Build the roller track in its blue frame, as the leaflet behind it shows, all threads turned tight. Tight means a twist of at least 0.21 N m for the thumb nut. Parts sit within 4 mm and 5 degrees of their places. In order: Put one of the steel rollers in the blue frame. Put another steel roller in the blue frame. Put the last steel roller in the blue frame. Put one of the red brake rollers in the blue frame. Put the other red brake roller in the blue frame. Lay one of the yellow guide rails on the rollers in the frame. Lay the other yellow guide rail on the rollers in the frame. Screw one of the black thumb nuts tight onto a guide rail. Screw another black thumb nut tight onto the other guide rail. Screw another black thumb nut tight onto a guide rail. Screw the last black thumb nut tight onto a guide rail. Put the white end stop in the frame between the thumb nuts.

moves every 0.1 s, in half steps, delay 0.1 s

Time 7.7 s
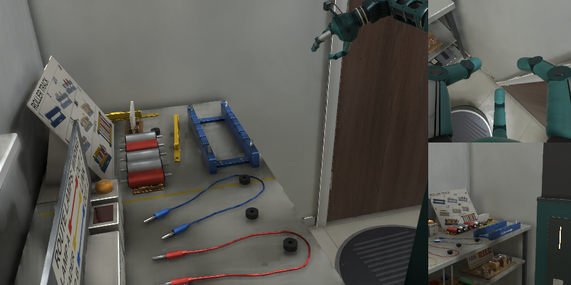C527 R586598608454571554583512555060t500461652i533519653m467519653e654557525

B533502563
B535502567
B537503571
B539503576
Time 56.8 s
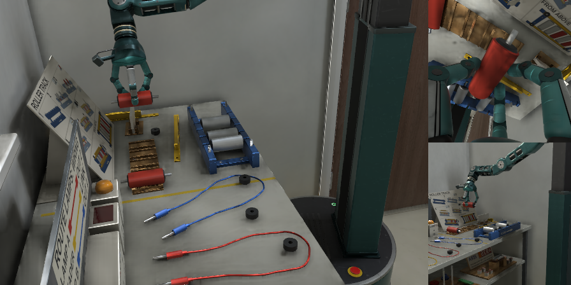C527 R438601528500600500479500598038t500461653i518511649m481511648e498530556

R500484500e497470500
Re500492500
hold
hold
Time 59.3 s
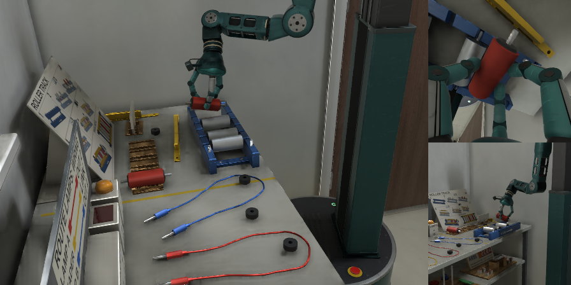C527 R487626569483599498479499598038t500461653i519511649m481511648e557565571

R510532507503500483500
R504518501
hold
hold
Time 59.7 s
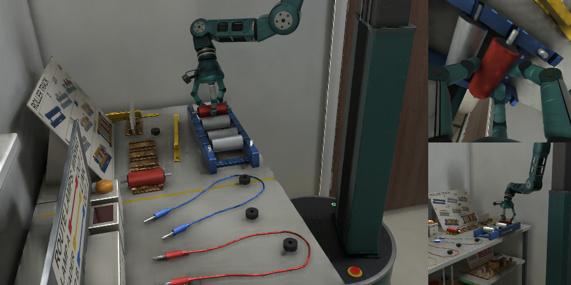C527 R490633571501600500479500598038t500461653i519511649m481511648e549564573

hold
hold
R500506500
R500514500
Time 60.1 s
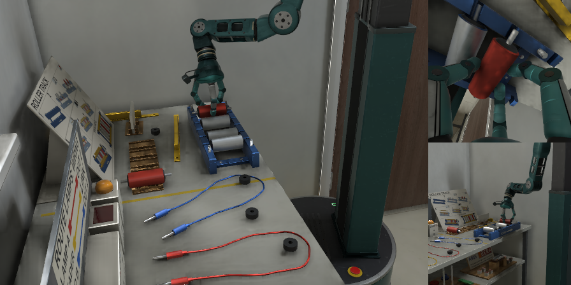C527 R490634571500600500479500598038t500461653i519511649m481511648e549564573

R500516500
R500516500
R500516500
R500514500
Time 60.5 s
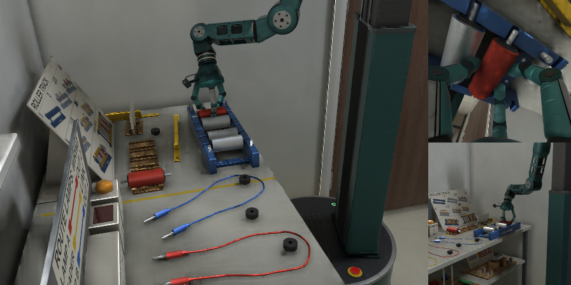C527 R490637571500600500479500598038t500461653i519511649m481511648e548564573

hold
R500508500501500501500
hold
Rt500520494i492495496m507496497
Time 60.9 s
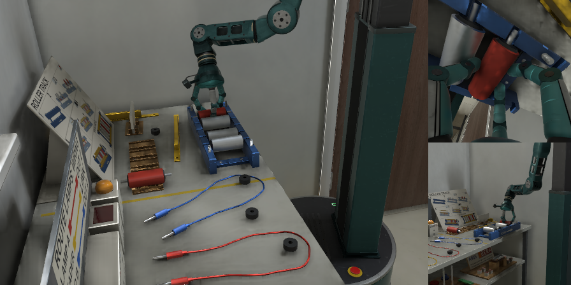C527 R490637571500600499479501598038t500461653i519511649m481511648e548563573

R501510499
R501508499t500516496i496498498m503498499
R501506496t500508499i506504502m494504503
R501504496t500501500i514508504m486508504
R503504494i515508504m485509504
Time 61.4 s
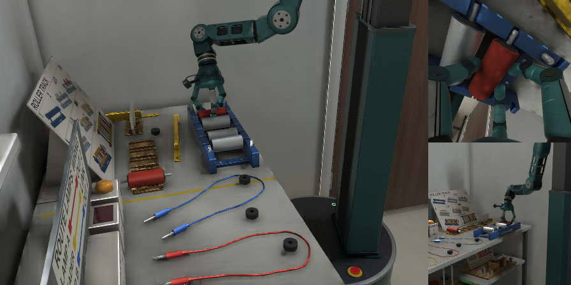C527 R490637571500600499478501598042t500462652i521512650m479512649e548564573

R501502496i513507502m487507502
R501498496i504503501m495503501
Rt500498501m499500500
Rt500497501i498499500m502499500
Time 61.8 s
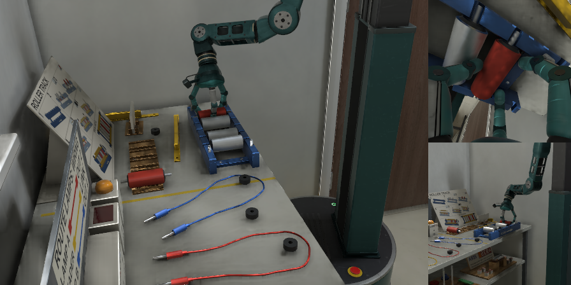C527 R490637570500600500478500598061t500464652i535520653m465520653e549564573

Rt500496501
hold
R501496499t500495501
R501476499
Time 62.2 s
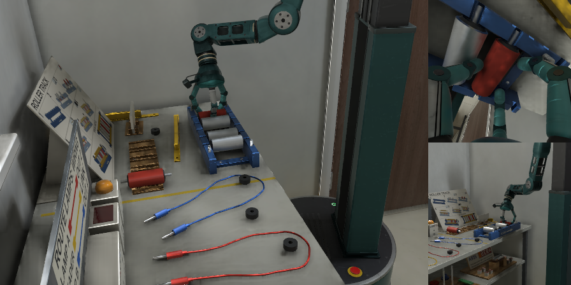C527 R490636570500600500479500598059t500464652i533519653m467519653e549564572

R500454497499500501500t500495501
R494446486497500511500t500498500
R488448470494500525500t500501500
R476452445488500545500
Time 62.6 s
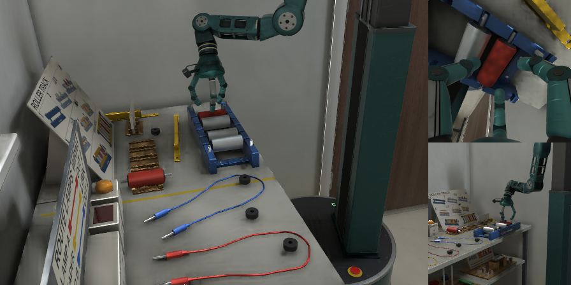C527 R489626567491600498479500598062t500459653i533519653m467519653e555565571

R468450425484500561500
R464448415482500562500
R461448412483500556500t500501500
R458450409484498547500i501500500
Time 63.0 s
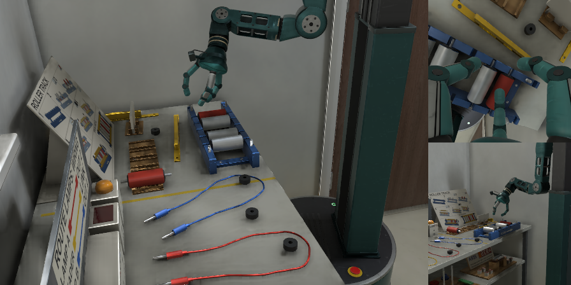C527 R481616552455588488478502598061t500460653i533519653m467519653e567567568

R457450411484498535500
R456450412484496521500
R454448411486496508500
R453446409489496497500
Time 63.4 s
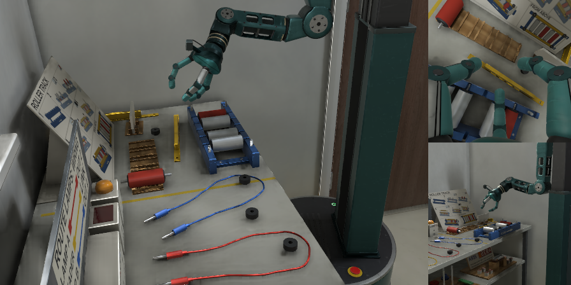C527 R470603530437575478476509597061t500461653i534519653m467519653e567567567

R453446409493496490500
R453446409500496480500
R453448409506498469500
R451446408514498461500
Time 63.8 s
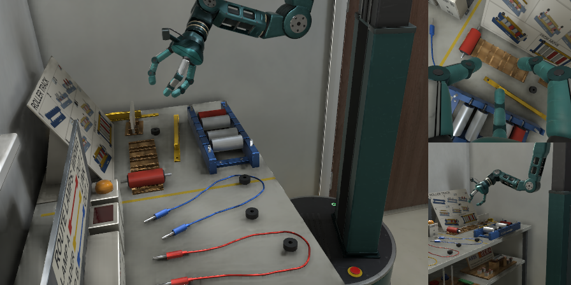C527 R462593513446581476475513596061t500461653i534519653m467519653e553565563

R451448410519498456500
R457452419519500456500
R464458432519500459500
R468462442519500462500
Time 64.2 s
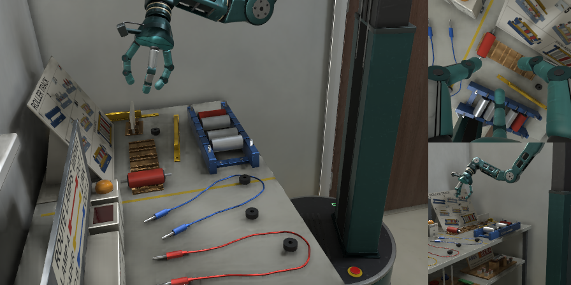C527 R453583495475596488478507597061t500461653i534519653m467519653e524550547

R475468452516500468500
R478474460513500473500
R486484474509500480500
R494492489
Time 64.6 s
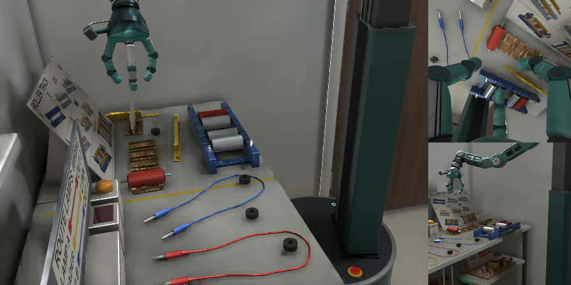C527 R448577485498600499479500598061t500461653i534519653m467519653e505527534

hold
R501500501
hold
R501502501
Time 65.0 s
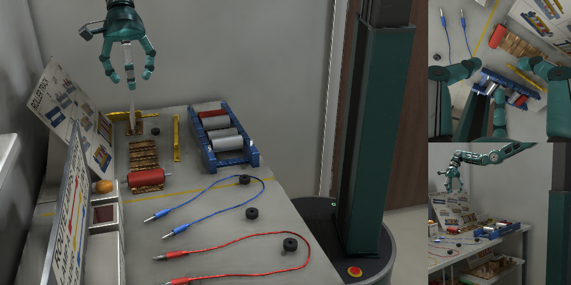C527 R448577484500600500479500598061t500461653i534519653m467519653e502521532

R500510500e500510500
R500520500e500520500
R500530500e500530500
R499538501e500536500
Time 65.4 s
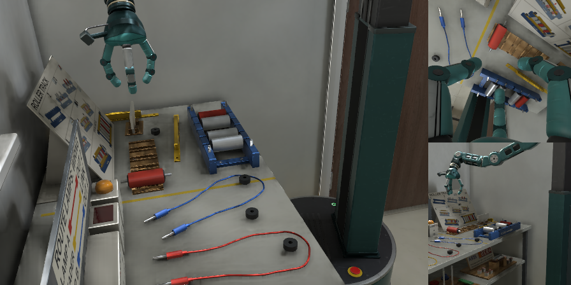C527 R448580484500600500479500598061t500461653i534519653m467519653e503523532

R499548501e500540500
R500548500e500540500
R500544500e500538500
R500536500e500538500
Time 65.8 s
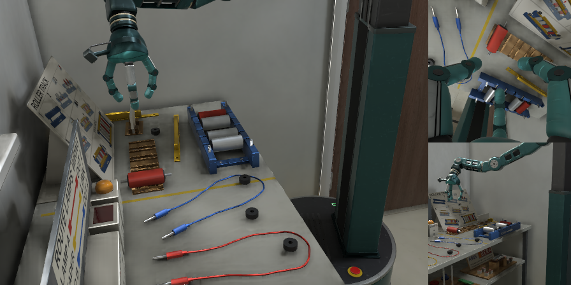C527 R448590484500600500479500598061t500461653i534519653m467519653e502531532

R500536500e500538500
R500536500e500538500
R500538500e500538500
R500540500e500538500
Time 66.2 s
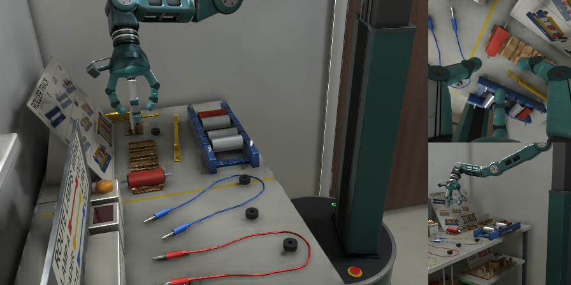C527 R448598484500600500479500598061t500461653i534519653m467519653e502539532

R500536500e500538500
R500536500e500538500
R500538500e500538500
R500538500e500538500
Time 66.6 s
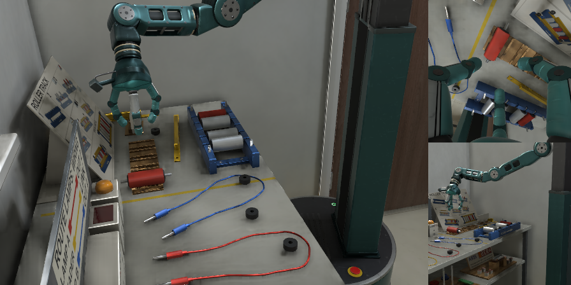C527 R448607484500600500479500598061t500461653i534519653m467519653e502550532

R500536500e500538500
R500536500e500538500
R500538500e500538500
R500540500e500540500
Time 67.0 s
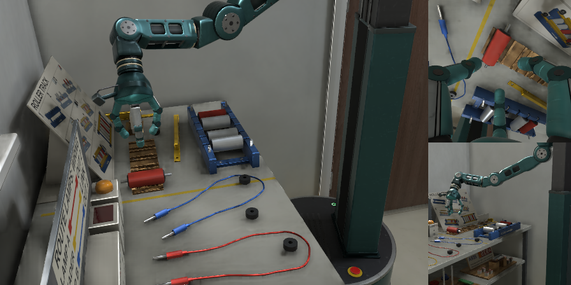C527 R448614484500600500479500598061t500461653i534519653m467519653e502556532

R500540500e500540500
R500538500e500540500
R500538500e500540500
R500540500e500540500
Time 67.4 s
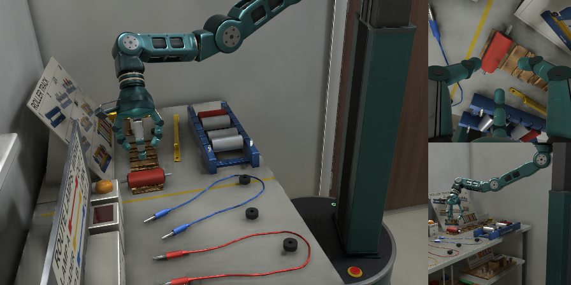C527 R448623484500600500479500598061t500461653i534519653m467519653e502565532

R501540501e500540500
R500536500e500538500
R500530500e500538500
R500518500e500532500
